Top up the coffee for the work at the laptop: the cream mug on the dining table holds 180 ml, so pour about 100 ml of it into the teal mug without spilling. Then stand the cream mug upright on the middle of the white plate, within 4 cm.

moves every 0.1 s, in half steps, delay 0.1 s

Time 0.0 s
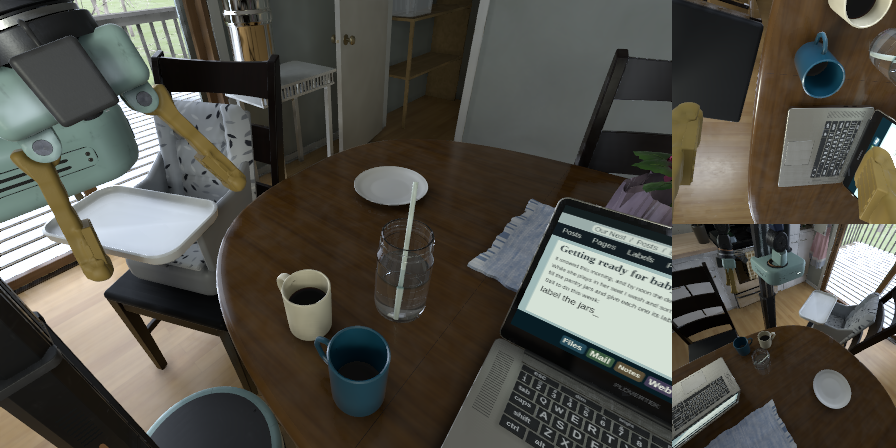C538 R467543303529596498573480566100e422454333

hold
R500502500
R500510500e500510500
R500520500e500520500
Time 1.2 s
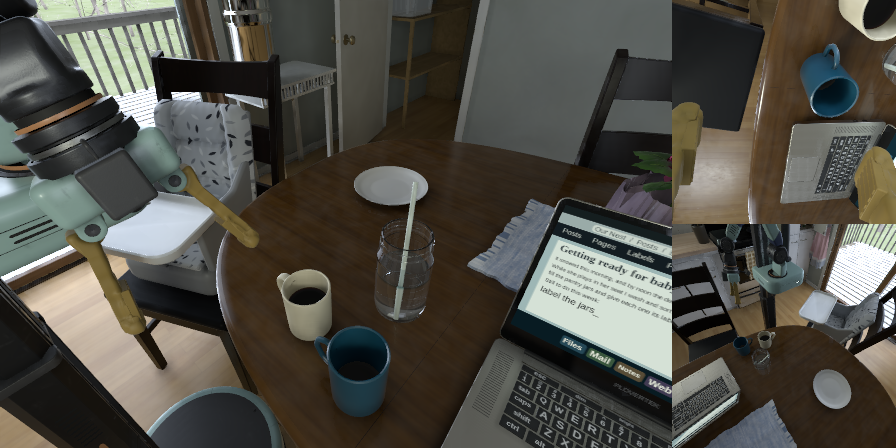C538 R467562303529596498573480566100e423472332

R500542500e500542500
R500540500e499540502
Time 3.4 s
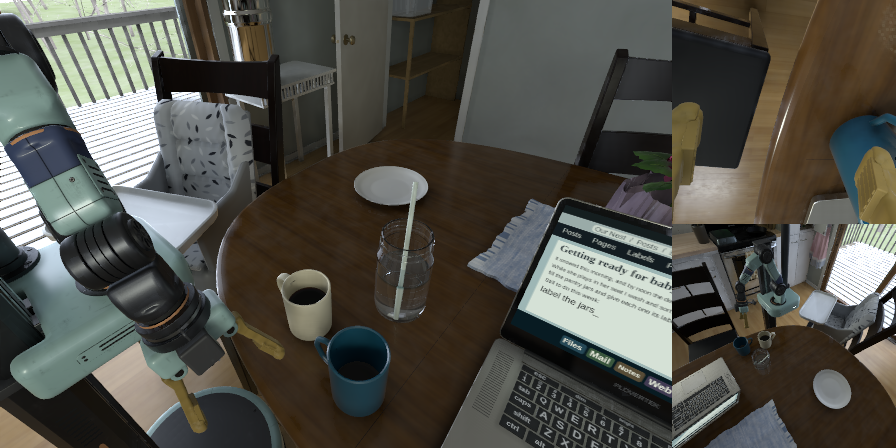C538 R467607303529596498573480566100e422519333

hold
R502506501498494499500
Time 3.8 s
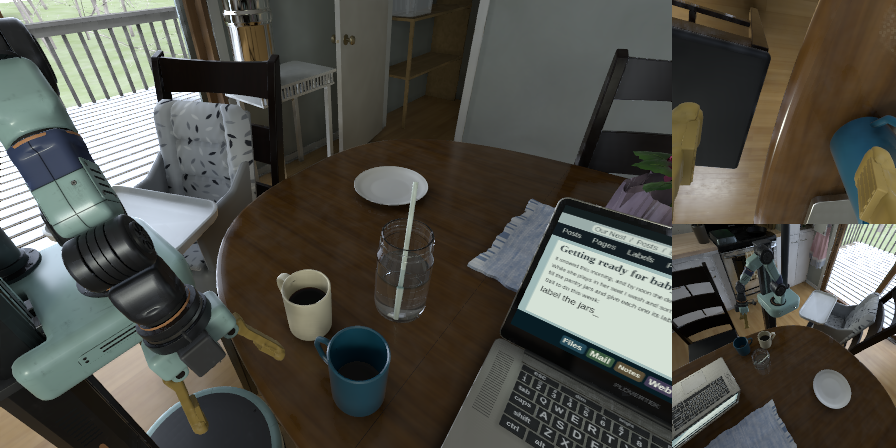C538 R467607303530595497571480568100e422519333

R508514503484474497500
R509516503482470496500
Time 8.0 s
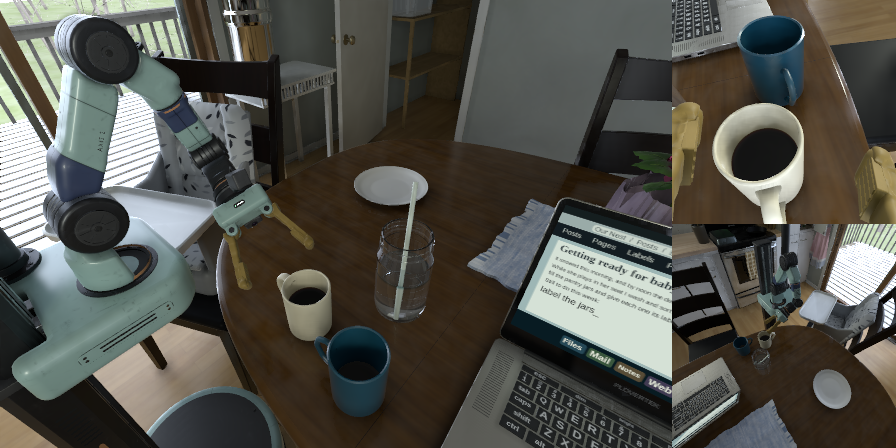C538 R475596346557549434418524447100e426522367

R501506528479474516500
R501508526479474516500
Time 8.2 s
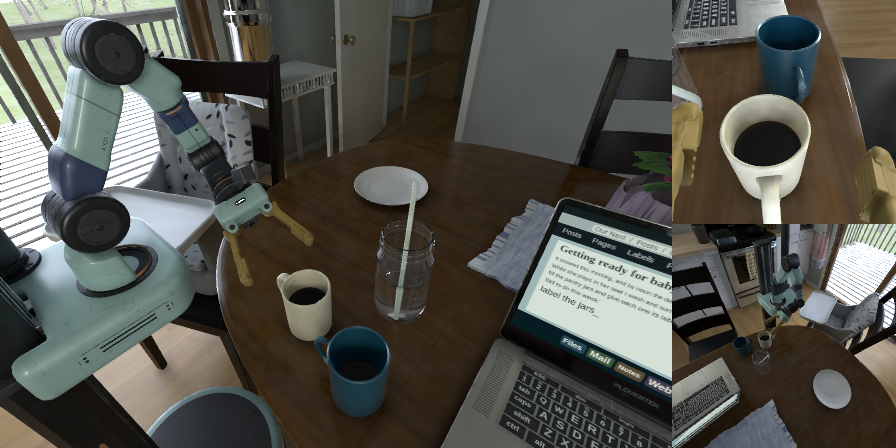C538 R475597349560548436423515438100e426523369

R501508522480476514500
R500504517485482512500
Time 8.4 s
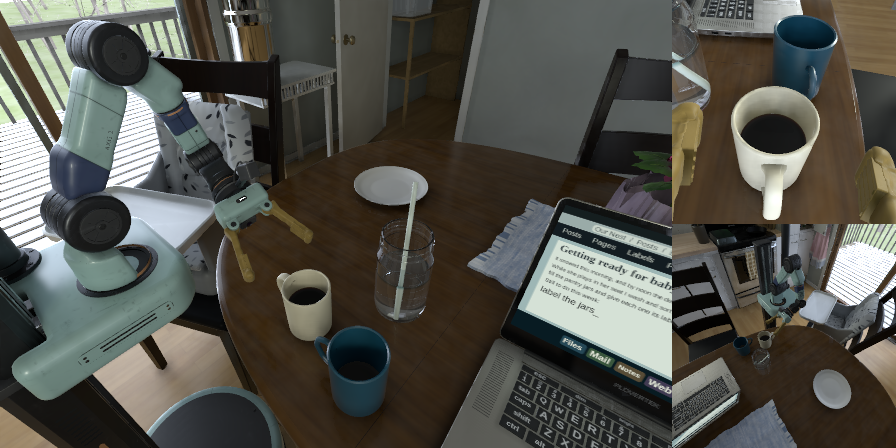C538 R475598351563546438427508432100e426524371

R500504513491488507500
R500502506495494502500
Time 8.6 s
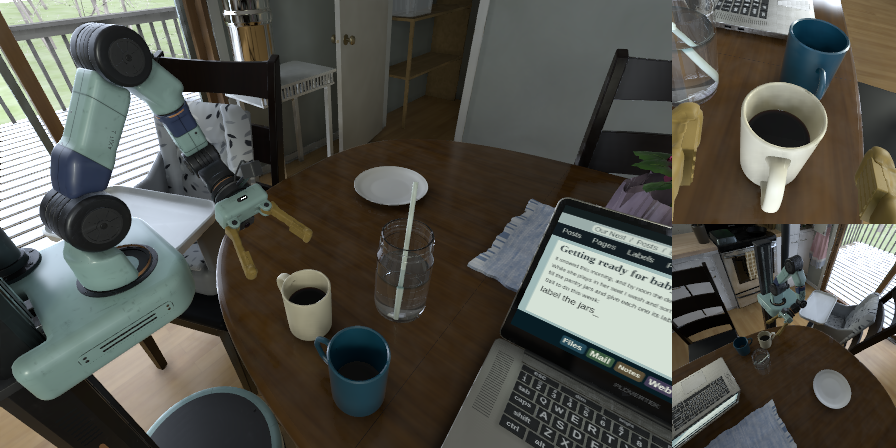C538 R475598353565546439431501428100e426525372

hold
hold
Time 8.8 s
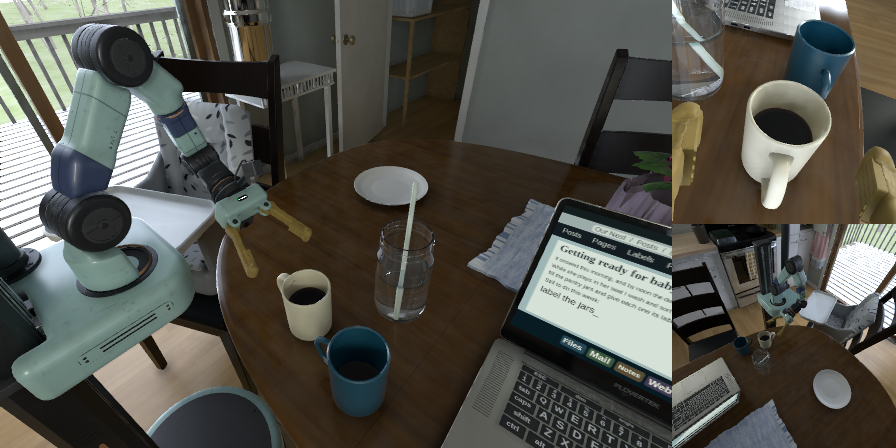C538 R475598354566545439432500426100e426525372

R500514489502500501500
R503528480
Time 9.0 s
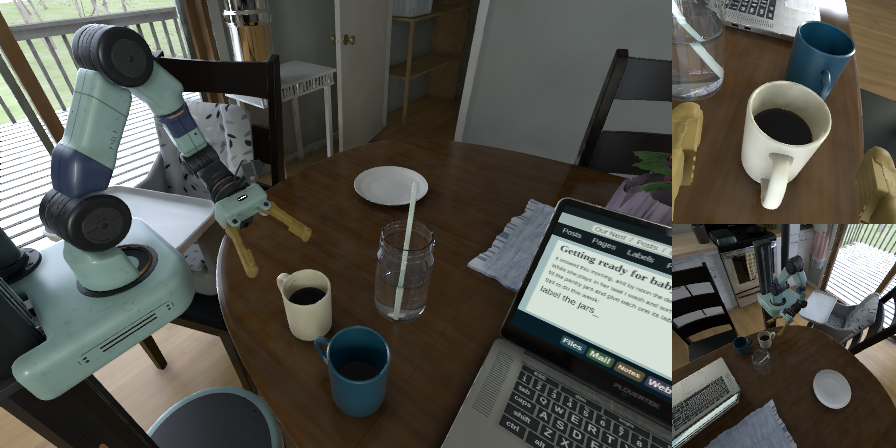C538 R475599353566545440432500426100e426525373

R514540473
R525548471
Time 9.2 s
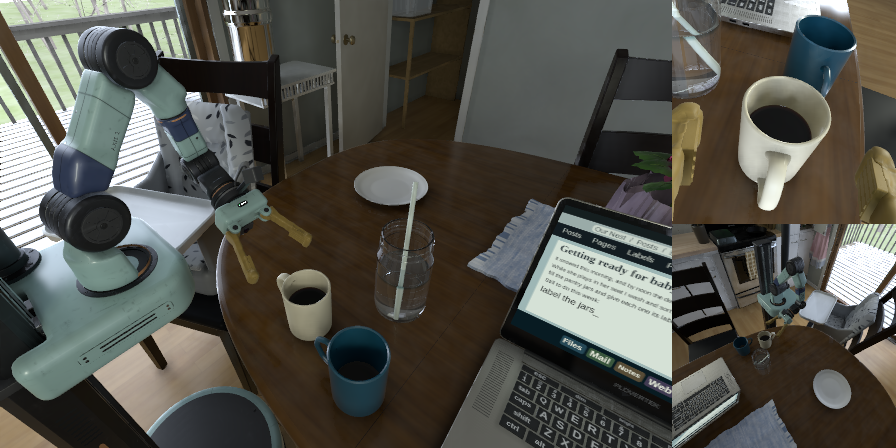C538 R475602351566545440432500426100e430528375

R529550472
R526544475
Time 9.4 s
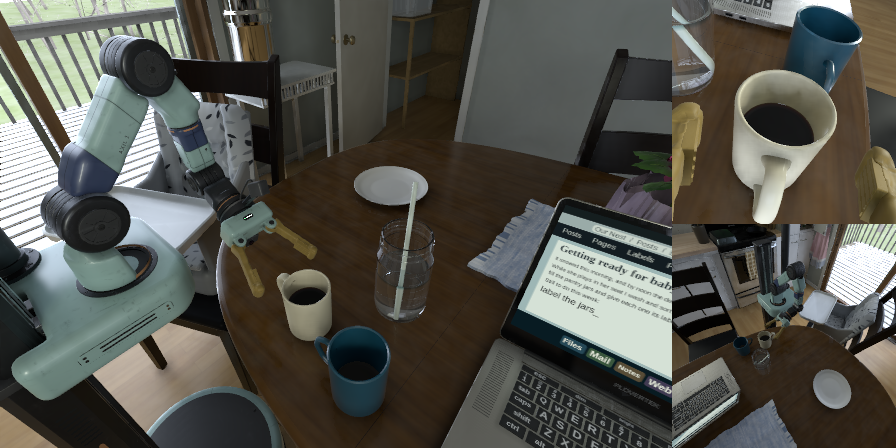C538 R478608347566545439432500426100e435532376

R523538478
R519532481
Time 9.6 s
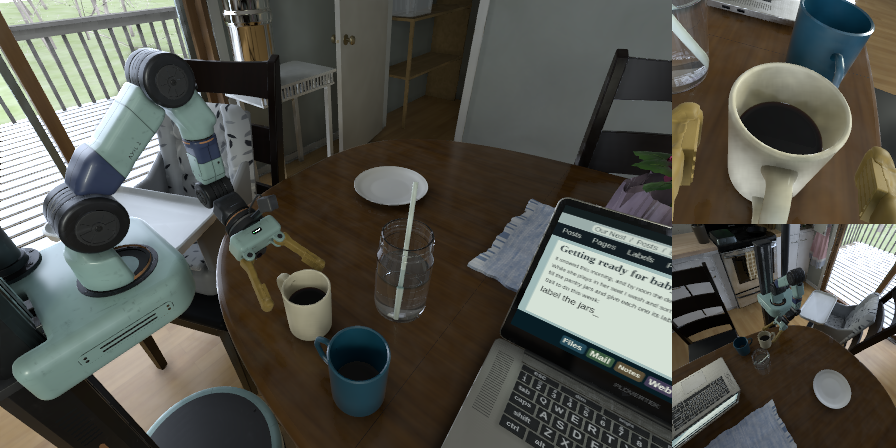C538 R481612345566545439432500426100e440536377

R513524488
R507514492
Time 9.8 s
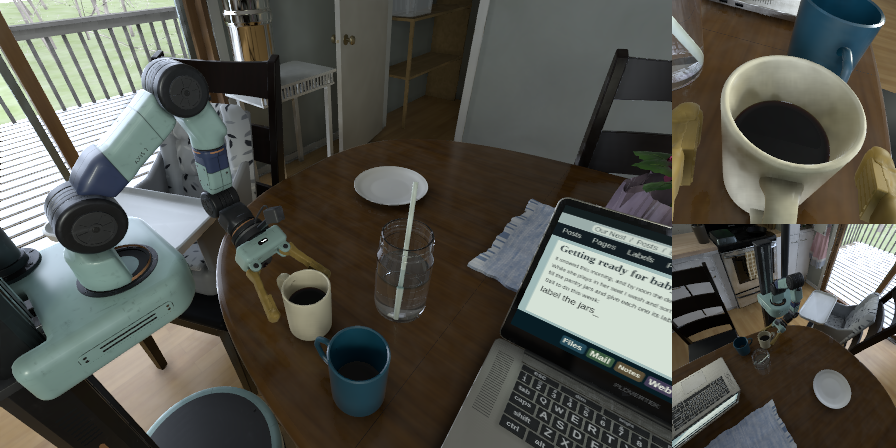C538 R483616343566545440432500426100e443539376

R504506495
hold
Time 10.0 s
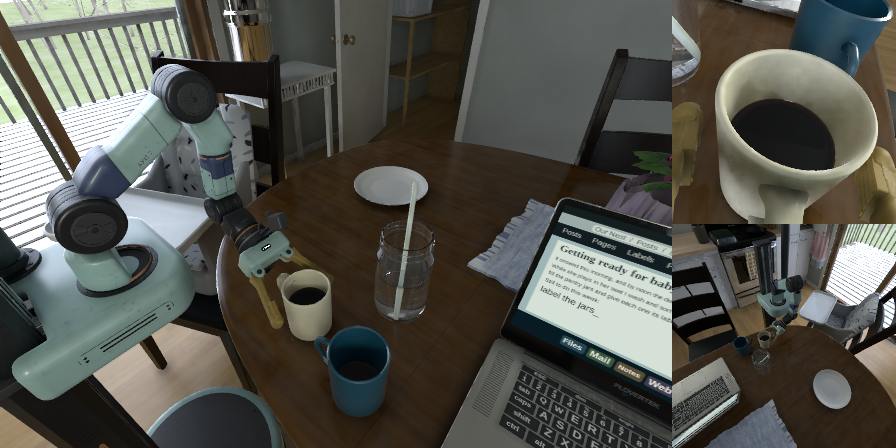C538 R484617342566545440432500426100e443539376

hold
R500500500500500500460
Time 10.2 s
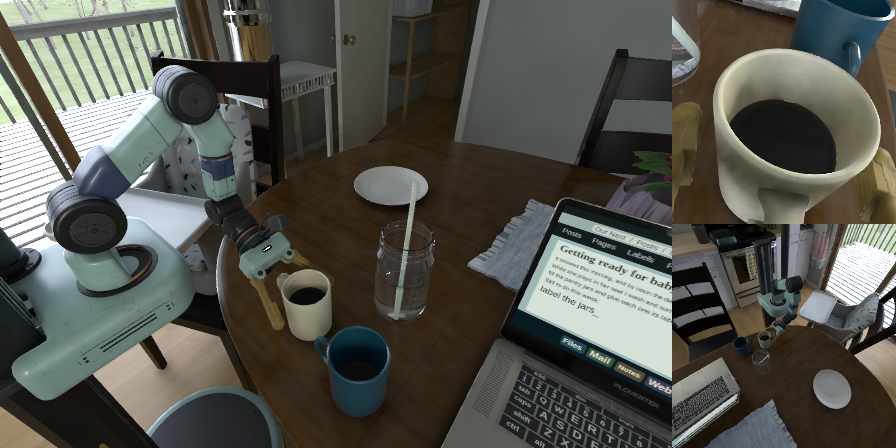C538 R484617342566545440432500426100e443539376

R500500500500500500460
R500500500500500500460
hold
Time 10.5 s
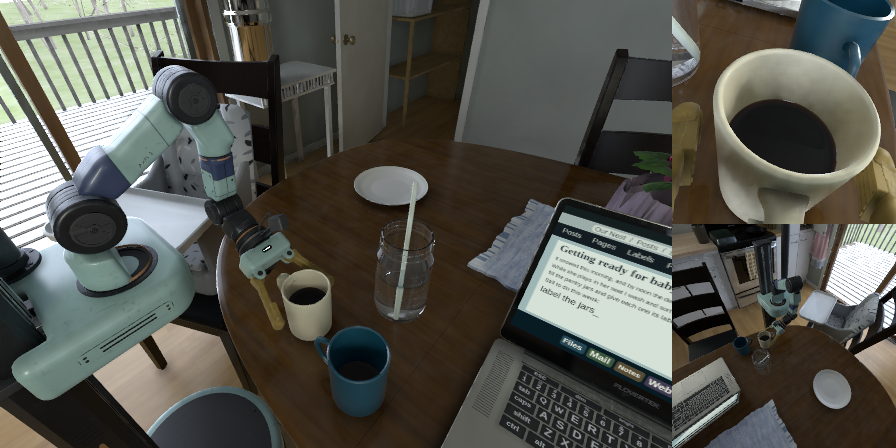C538 R484617342566545440432500426094e443539376

R500500500500500500460
R500500500500500500490
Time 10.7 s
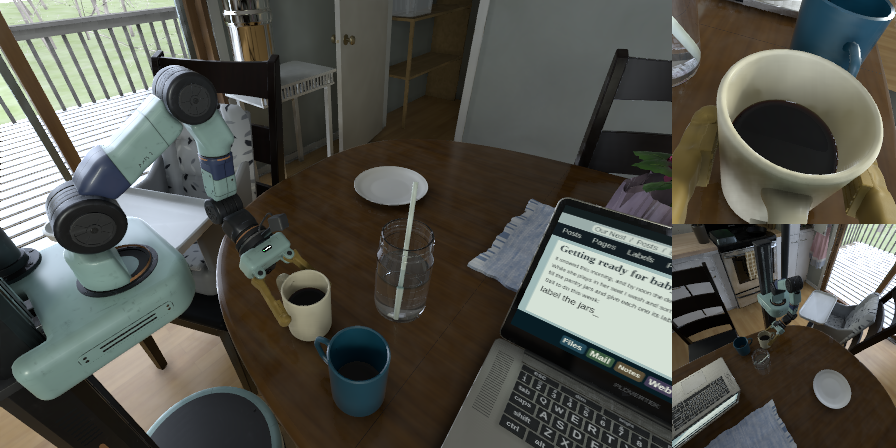C538 R484617342566545440432500426077e443539376

R500498500500500500490
R500486500500500500490
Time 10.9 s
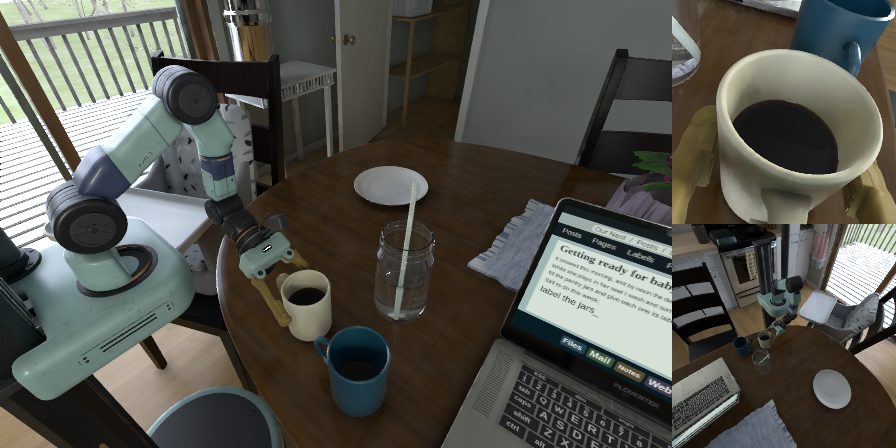C538 R484617342566545440432500426077e443539376

R500472500
R500464500
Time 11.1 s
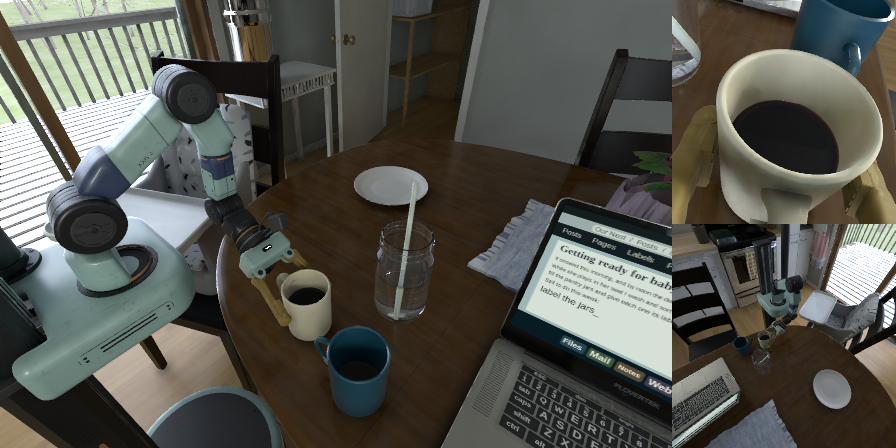C538 R484615342566546440432500426077e442536375

R498462499
R498474499
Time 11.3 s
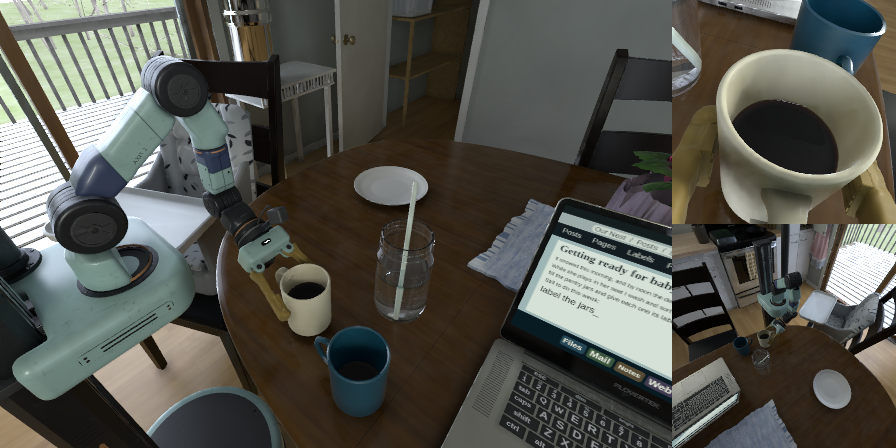C538 R484611342565546440432500426077e440533373

hold
hold
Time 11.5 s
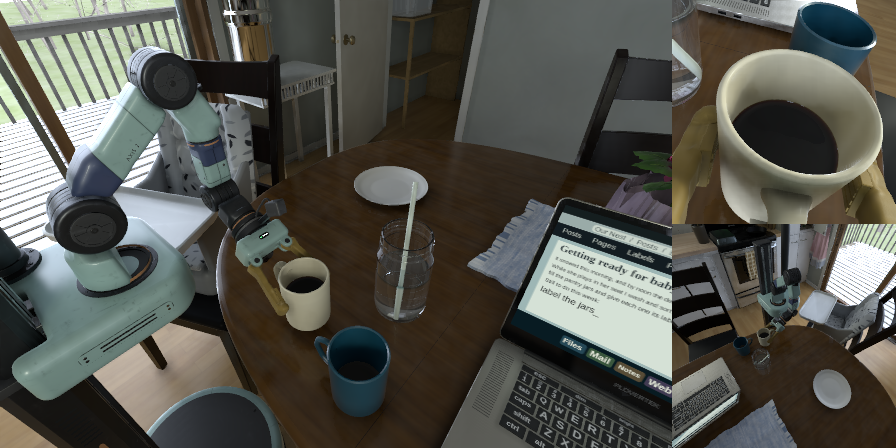C538 R484609342566546440432500426077e439532372

hold
hold
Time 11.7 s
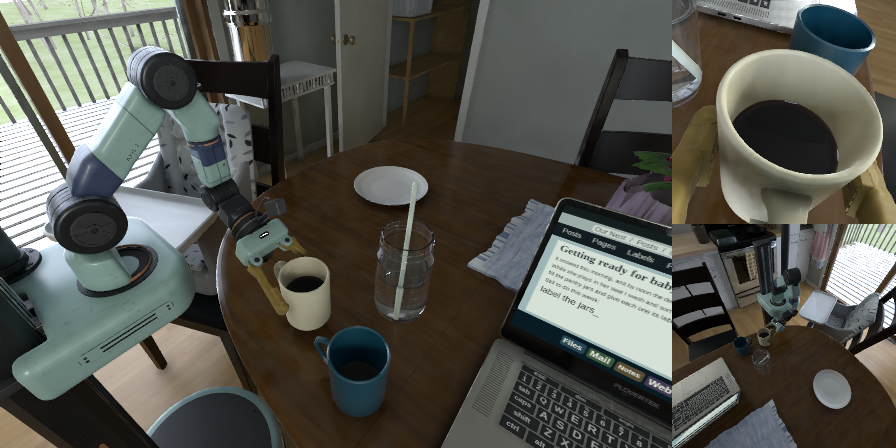C538 R484609342566545440432500426077e439532372

hold
R502488501
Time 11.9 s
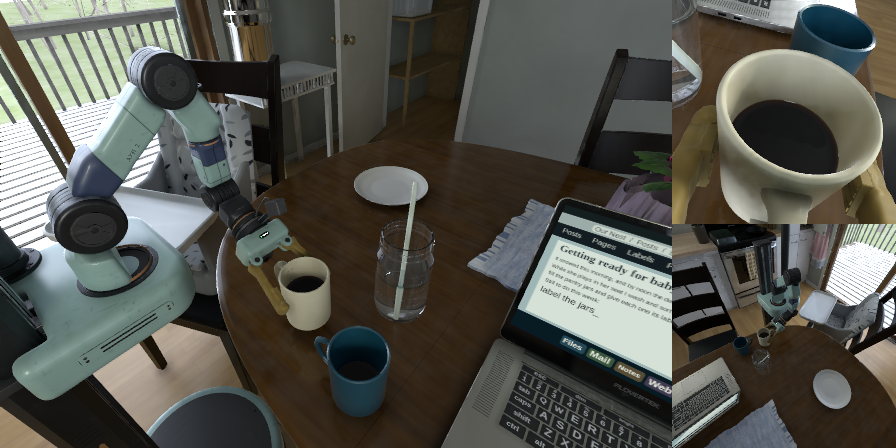C538 R484609342566545440432500426077e439532372

R504476499
R505458498499502502500
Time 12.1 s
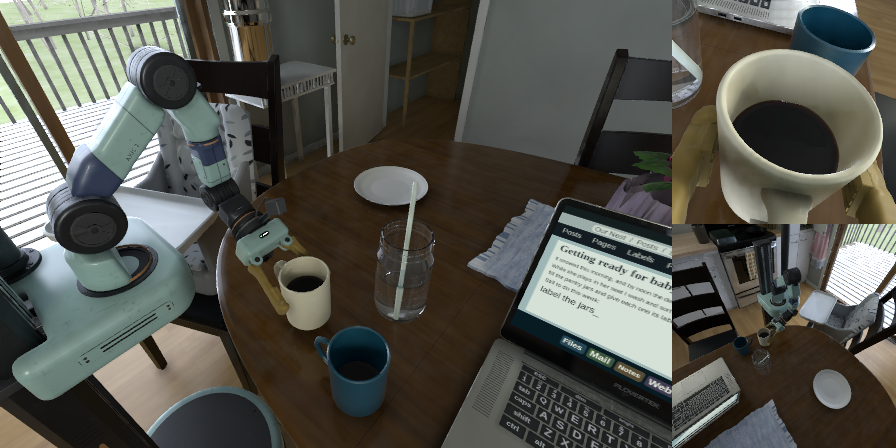C538 R484608342566546440432500426077e438530371

R506442494499502504500
R508430490497500508500
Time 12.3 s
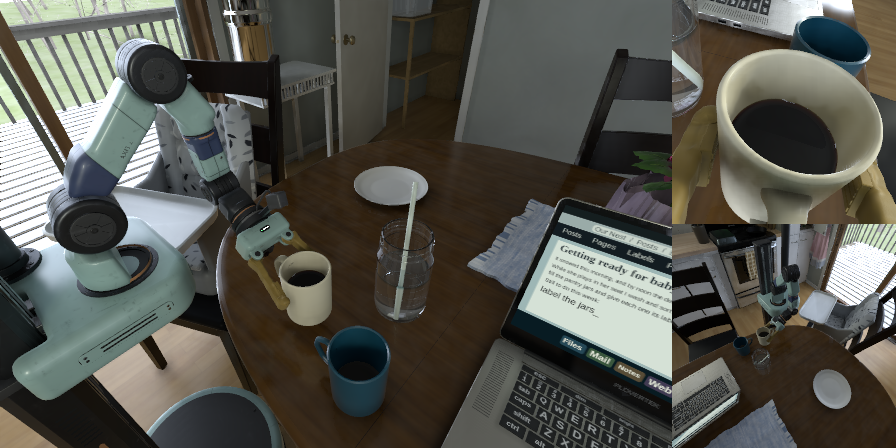C538 R485603342564547439432499427077e434526366

R509426482496498511500
R504432465495496515500
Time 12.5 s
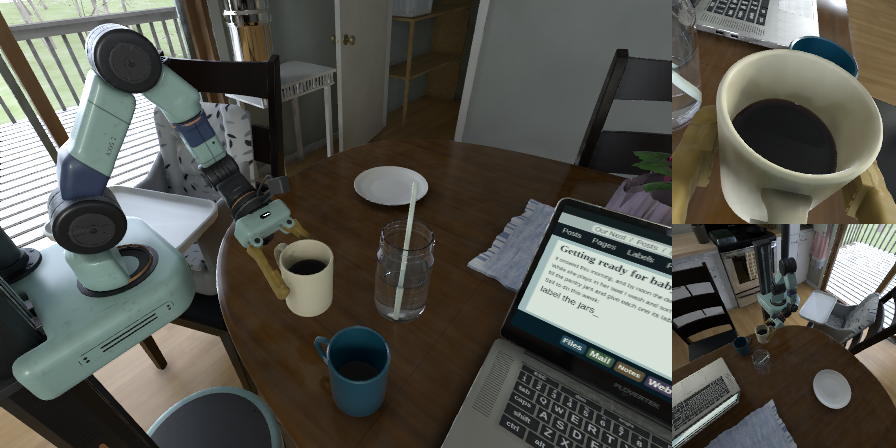C538 R486593340562550439432495426077e428521360

R500444447491496518500
R493460432490496522500
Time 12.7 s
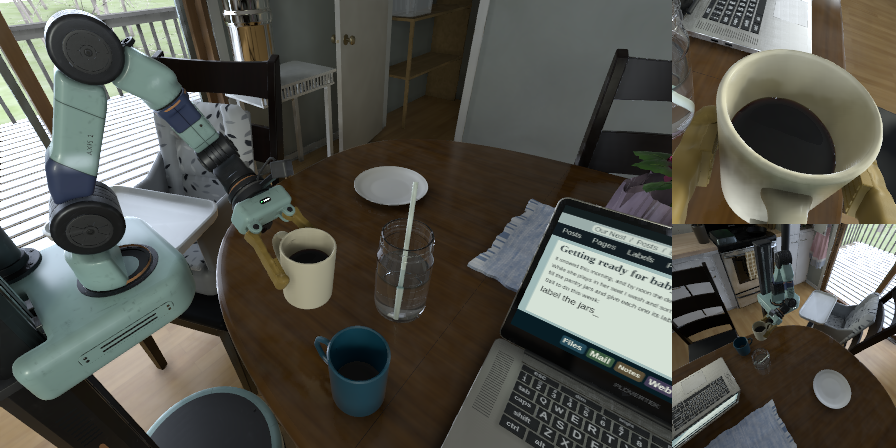C538 R486587334560553439434488425077e422518354

R489474424491496524500
R486490421491494526500
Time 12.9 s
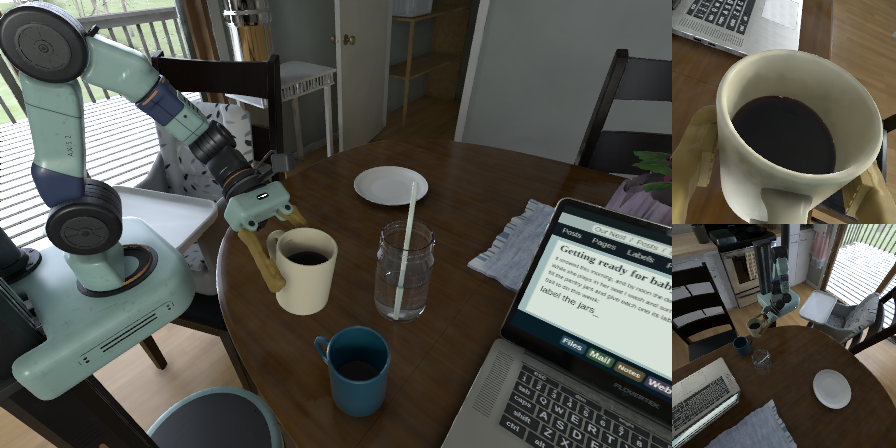C538 R486585328557555439436482425077e418516349

R486504425489492530500
R493518436490492533500
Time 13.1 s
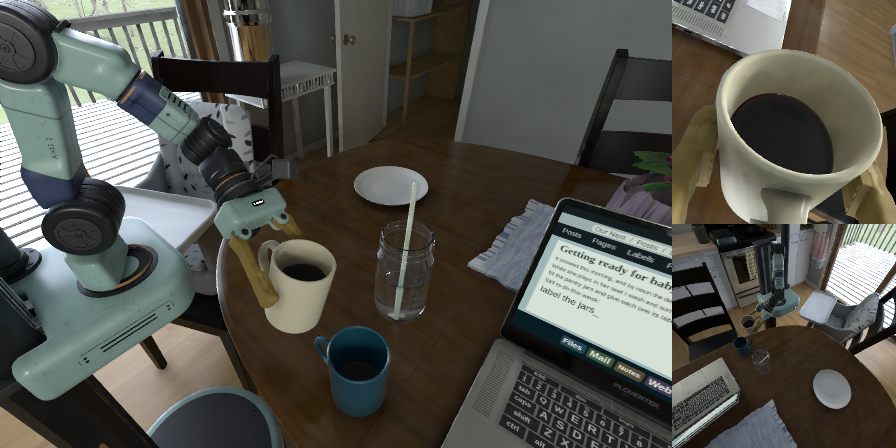C538 R484585318551560439442471424077e416516347

R501528449493490531500
R509536463496488530500
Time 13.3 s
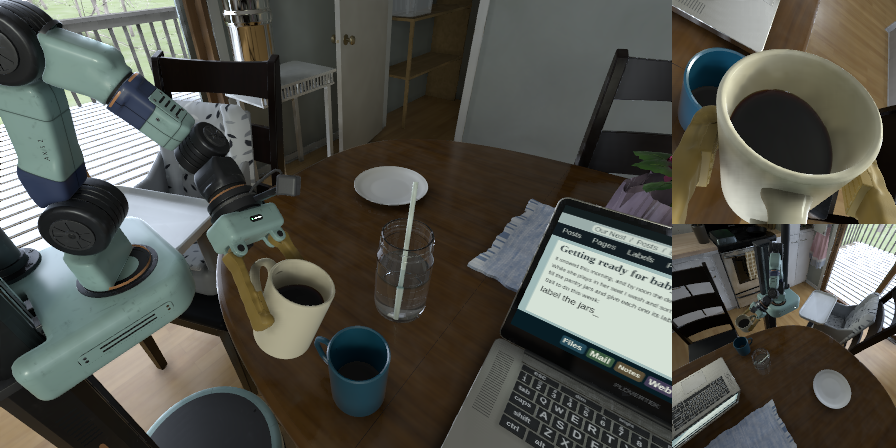C538 R484587313547563439447465423077e419516347

R512536472497490527500
R510530483500492519500
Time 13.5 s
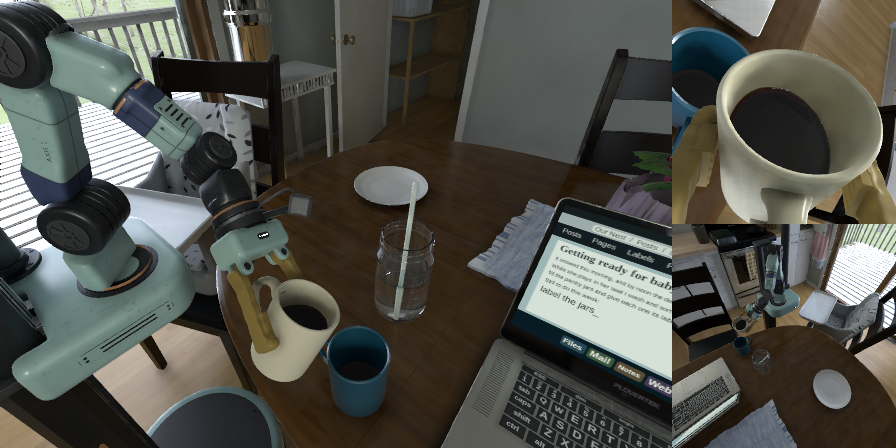C538 R485591309543567440454459421077e423517346

R505520491500494513500
R501510498
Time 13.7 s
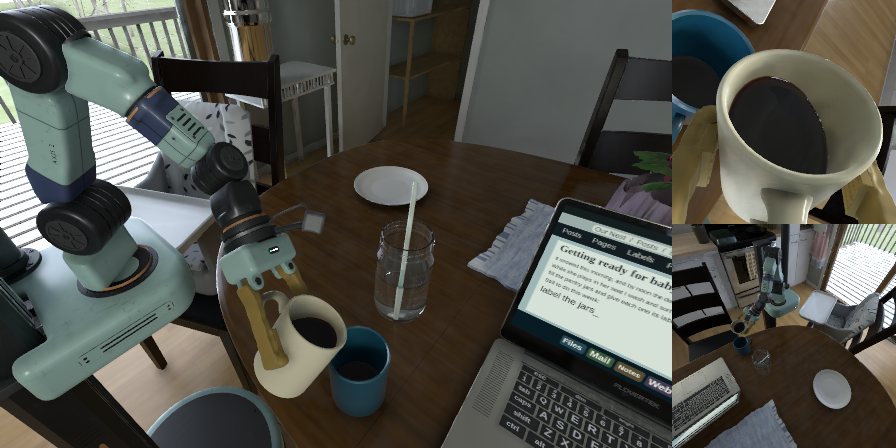C538 R486594307540570441459456420077e426518345

hold
hold
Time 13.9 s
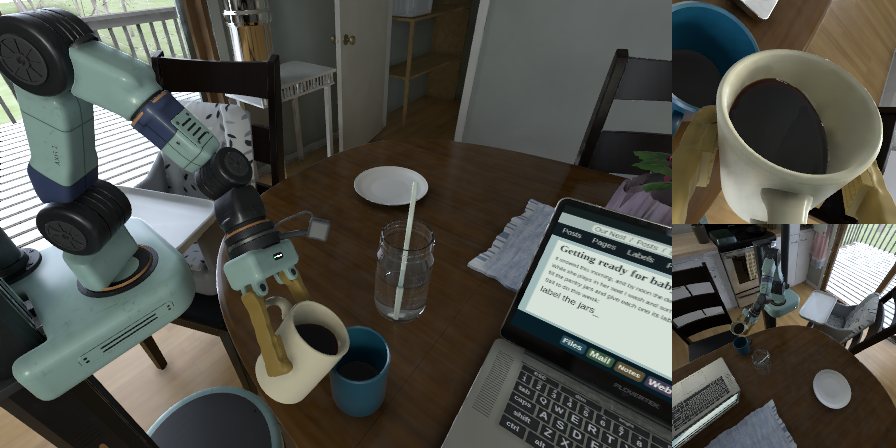C538 R487595307539570441460455420077e426518345

hold
hold
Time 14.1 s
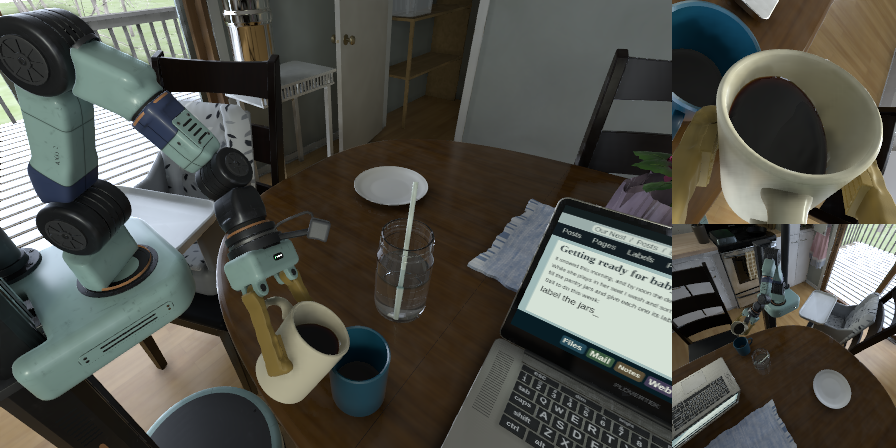C538 R487595307539570441460455420077e426518345

hold
hold
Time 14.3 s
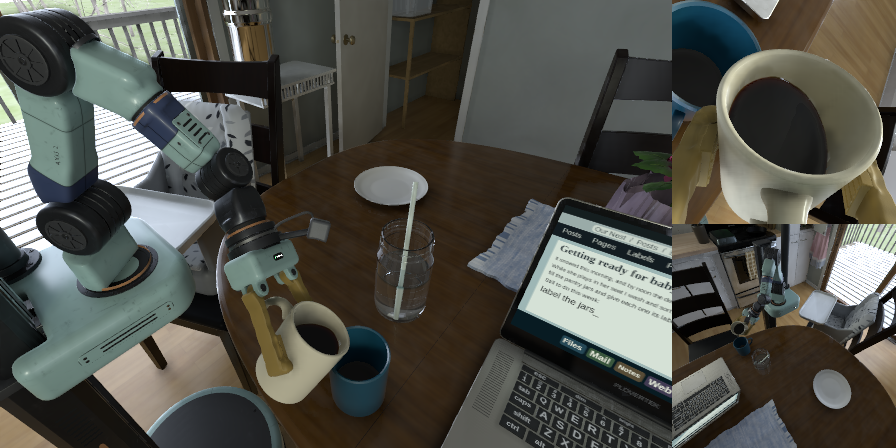C538 R486595307539570441460455420077e426518345

hold
hold
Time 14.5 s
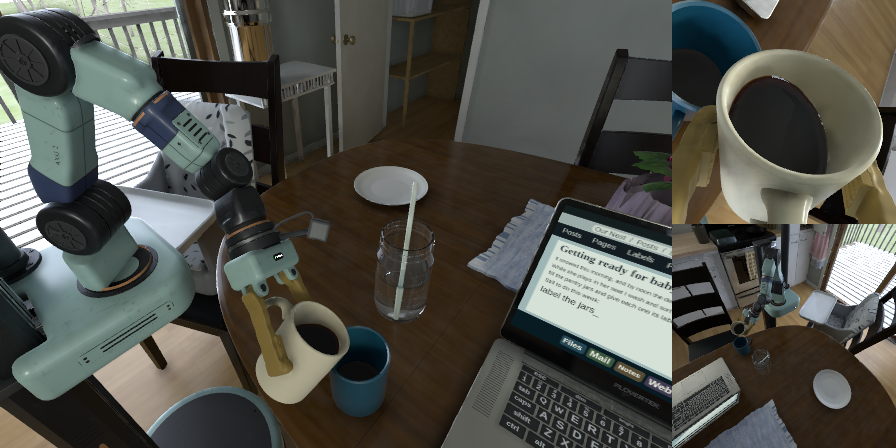C538 R486595307539570441460455420077e426518345

hold
R506490500496500511500
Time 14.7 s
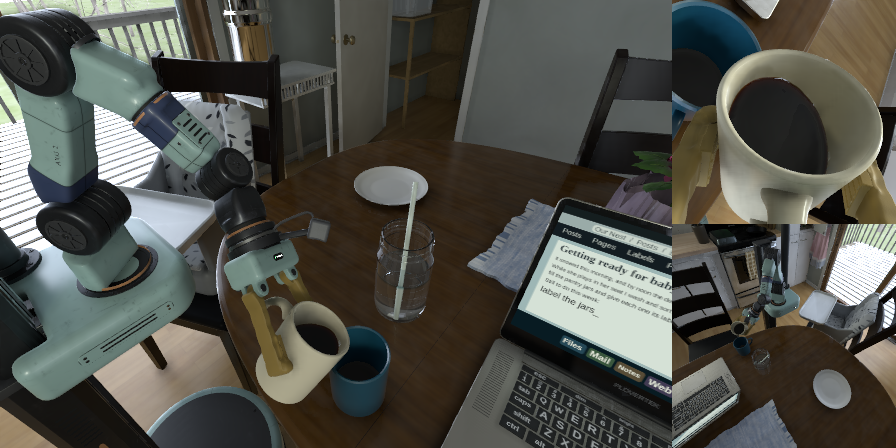C538 R486595307539570441460455420077e426518345

R512484502492500523500
R517486506490500528500
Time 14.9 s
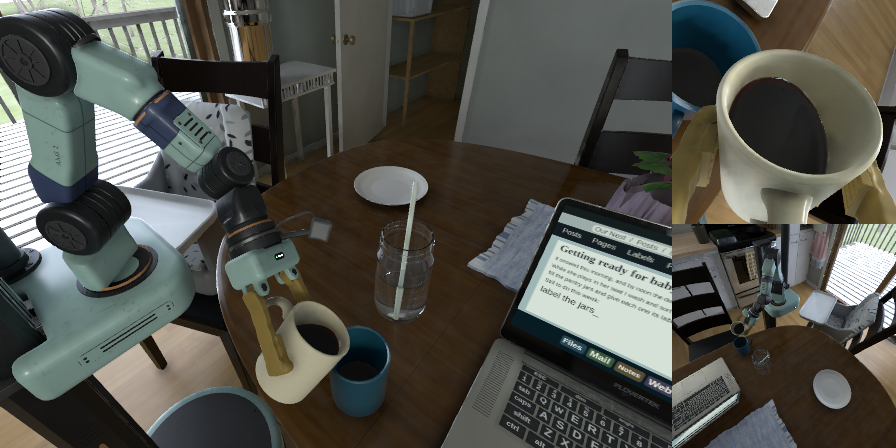C538 R487594307535571439463451421077e429519345

R516492508489500530500
R509496505490498533500
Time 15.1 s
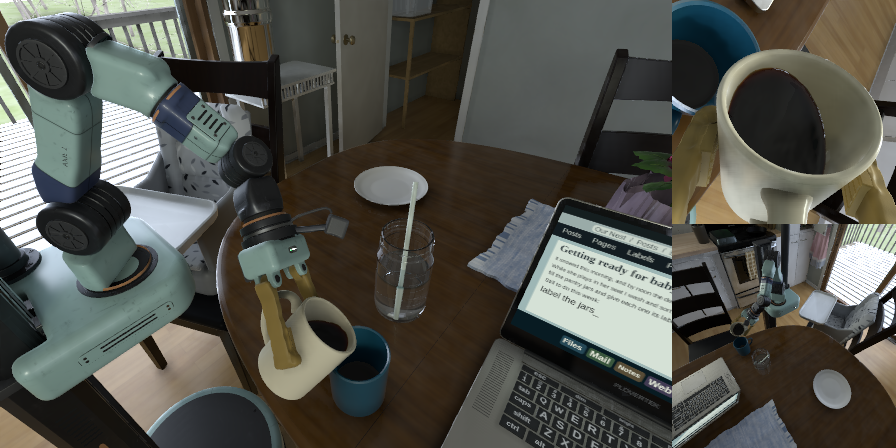C538 R489593308527573437468445423077e433521346

R504498501490498533500
R500498500491500526500
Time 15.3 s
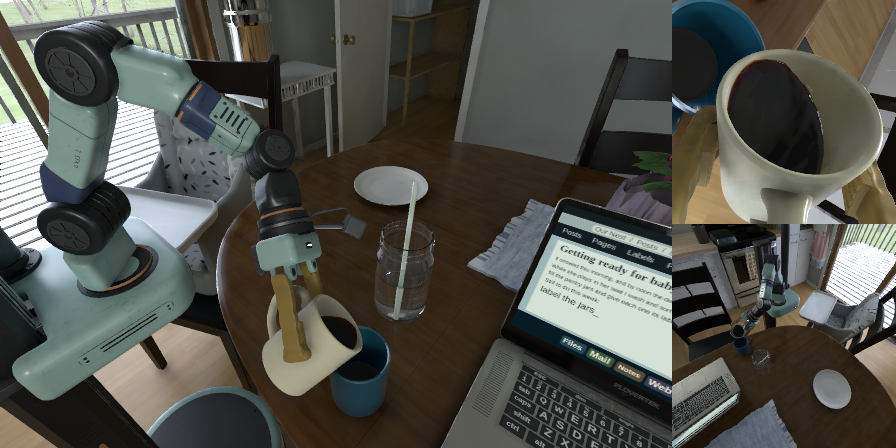C538 R490593308518573434476438425077e437523347

R497498501493500521500
R497496501494500517500
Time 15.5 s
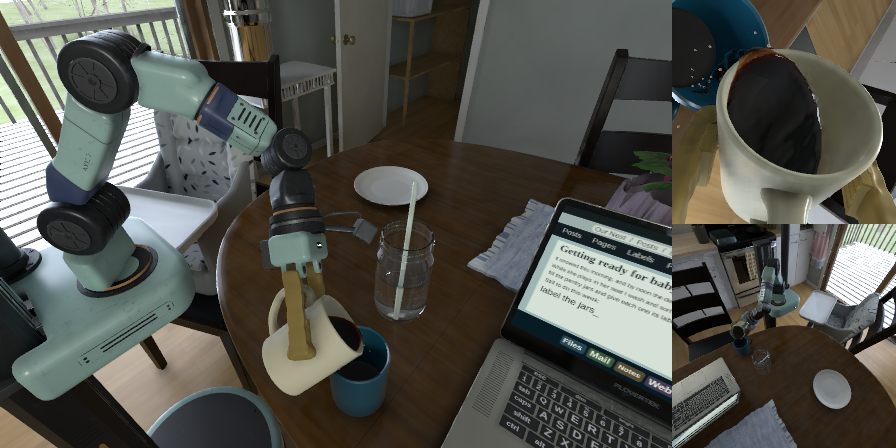C538 R490593308510572432482434427077e440525347

R498496499495498515500
R500496500495498513500
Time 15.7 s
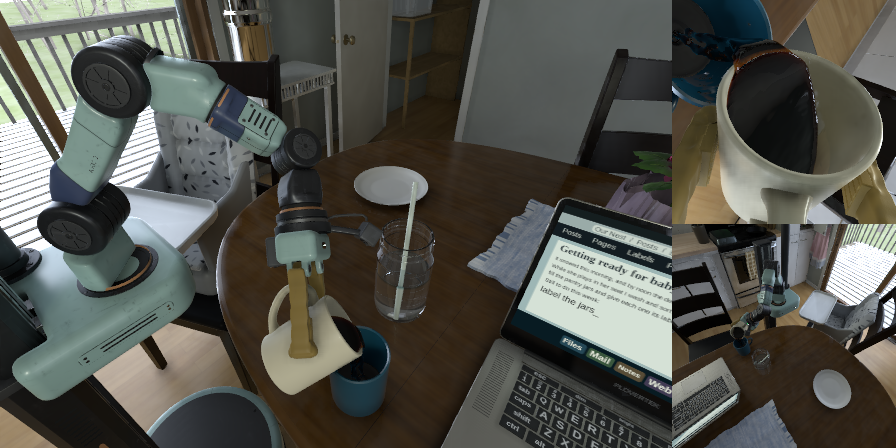C538 R490593308505571430487431429077e442526348

R500496500496500511500
R499496502497500509500
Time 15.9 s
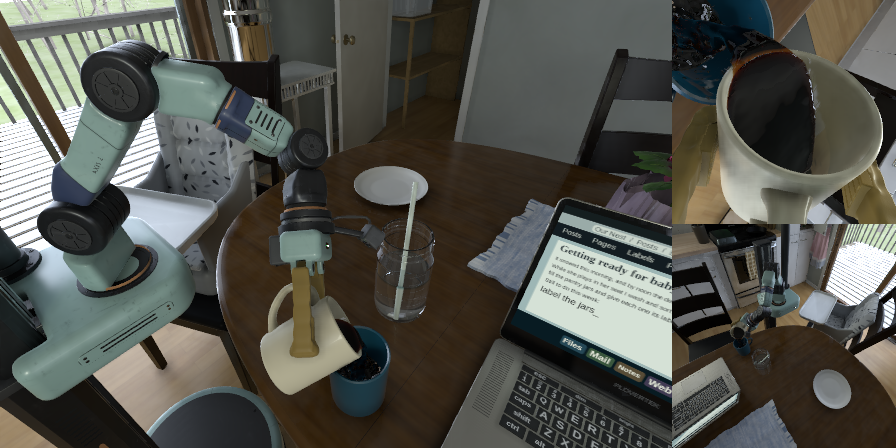C538 R490592308502570429491430430077e443527348

R499496502497500509500
R500496500497500508500
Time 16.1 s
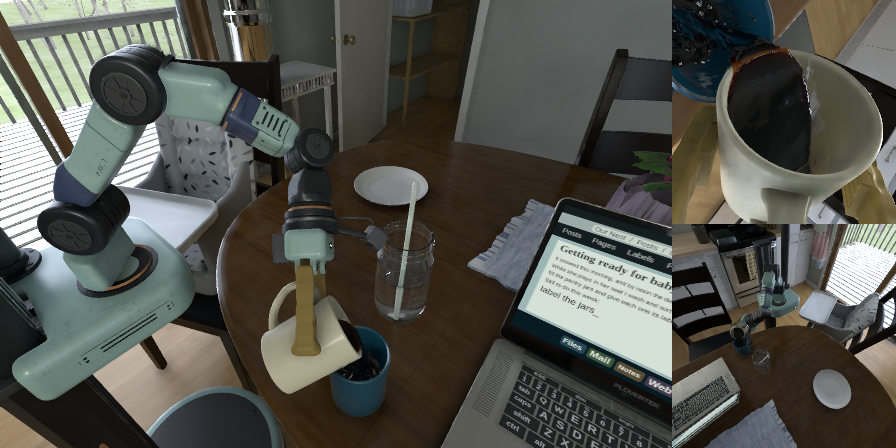C538 R490592308500570428493428430077e445528348

R500498500497500508500
R500498500498500506500
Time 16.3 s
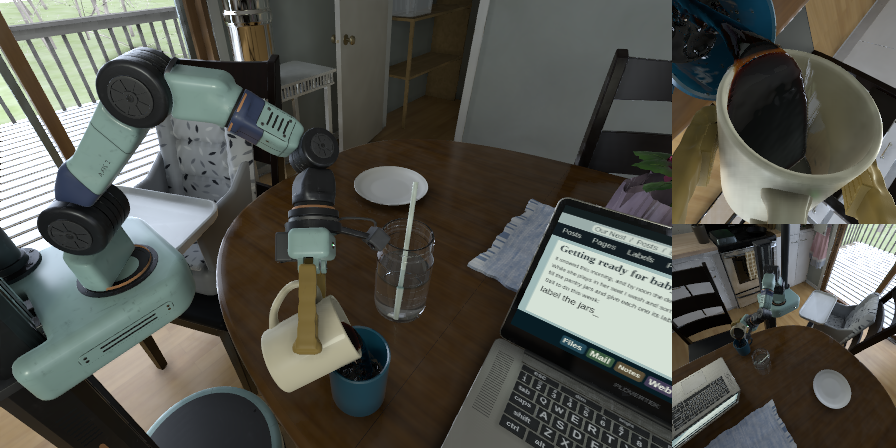C538 R490592308498569428495428431077e446529348

hold
R499500502503500491500
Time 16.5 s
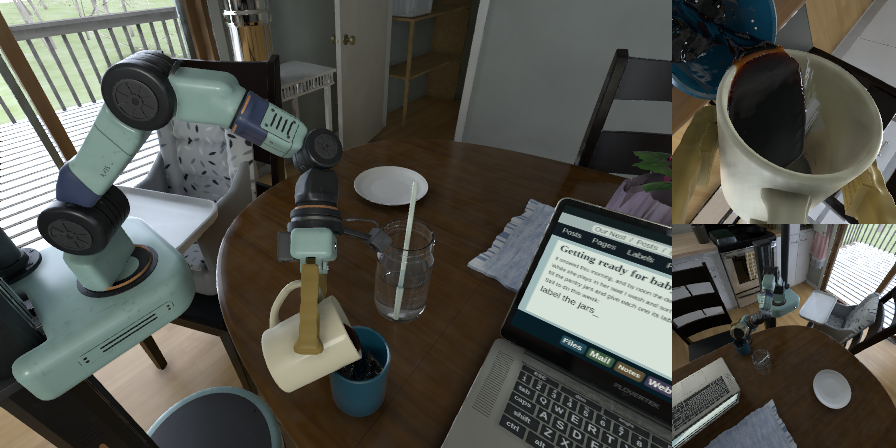C538 R490592308497569428496427431077e446529348

R497500501505500479500
R496500499509500469500
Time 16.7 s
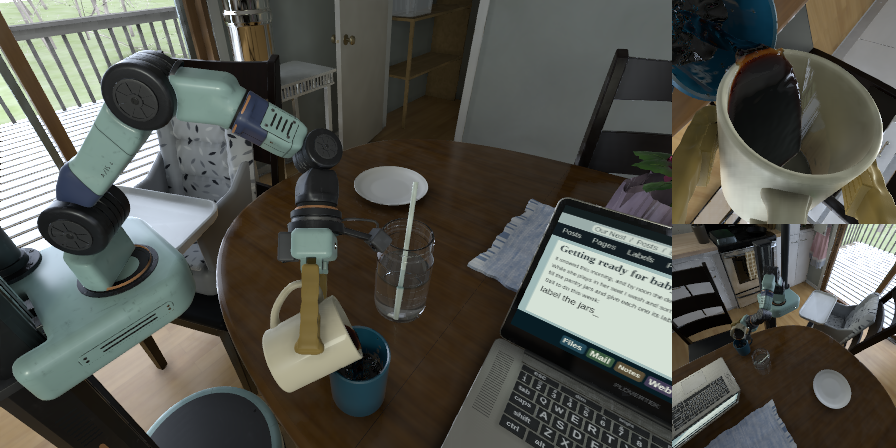C538 R490593308501570429492429430077e443527348

R498500499510500465500
R499498502512502466500
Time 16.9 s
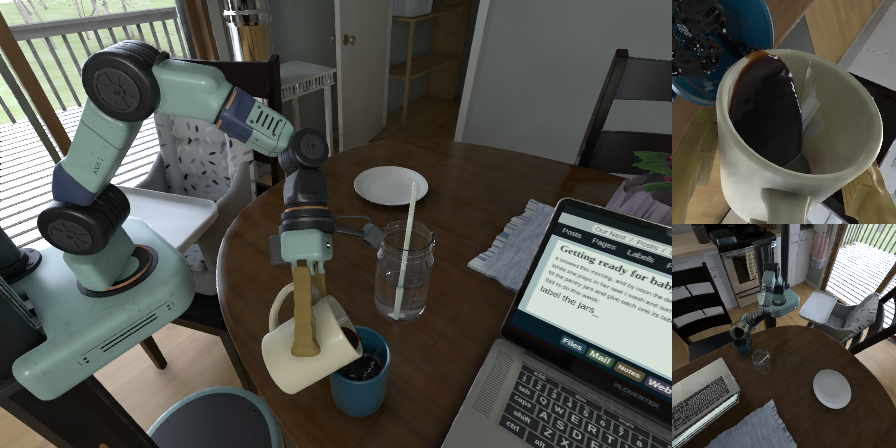C538 R490593308510572431484433428077e439524347

R497498501512502466500
R491498497510500465500
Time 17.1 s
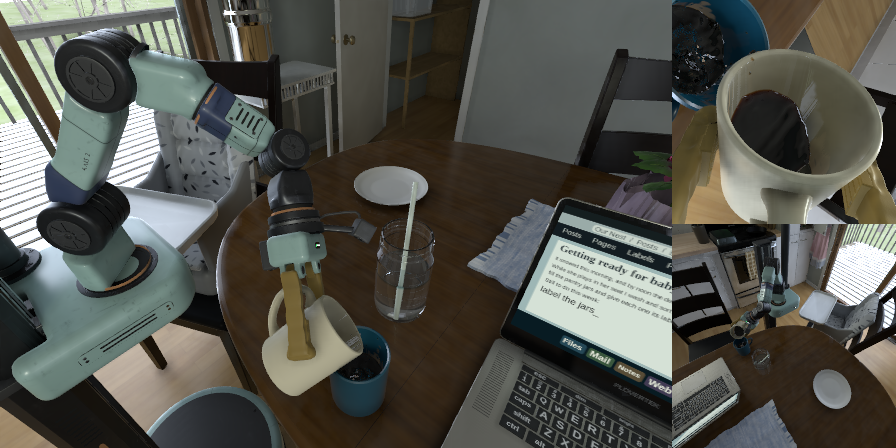C538 R490593308519573435475439425077e435522346

R483502494510500465500
R482506496508502471500
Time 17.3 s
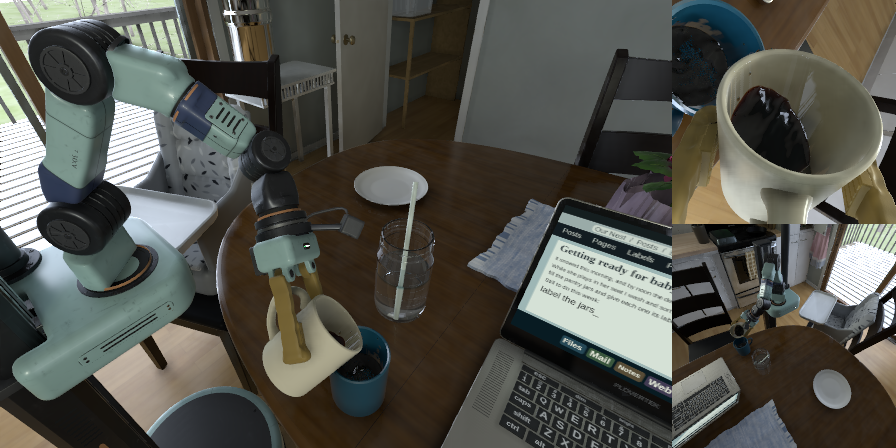C538 R488593307532572438466448422077e430519345

R485510499507502479500
R492508499504500489500
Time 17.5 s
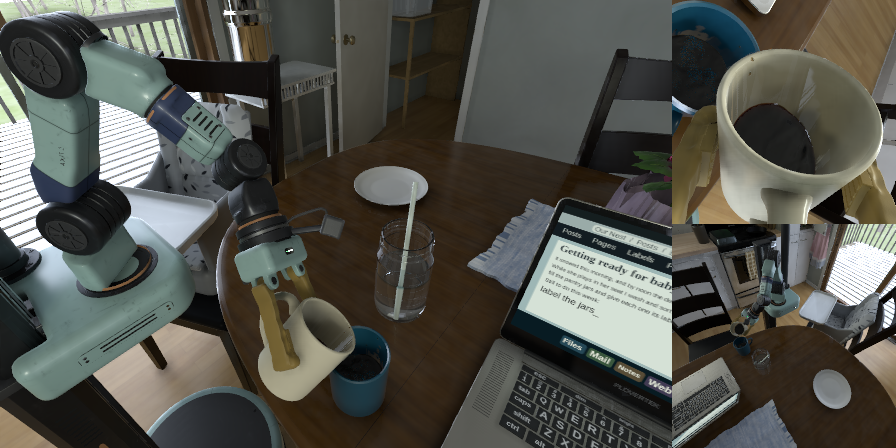C538 R487594307536571440462452421077e427518345

hold
hold
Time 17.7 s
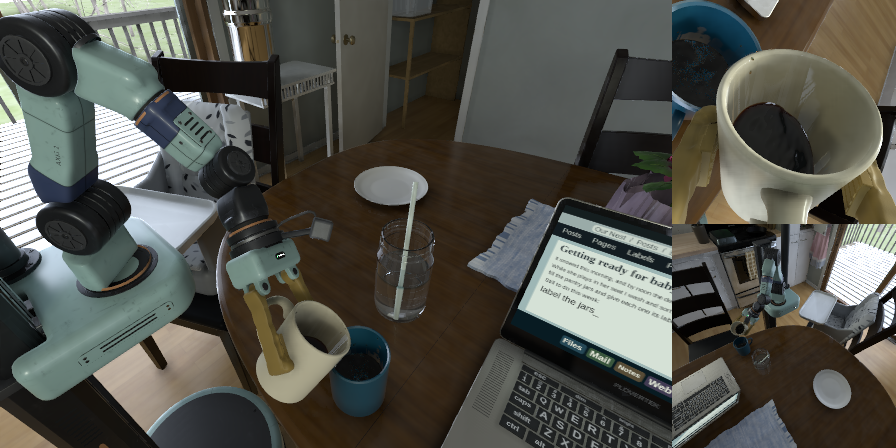C538 R487595307539571441461455420077e427518345

hold
R499498502501500498500
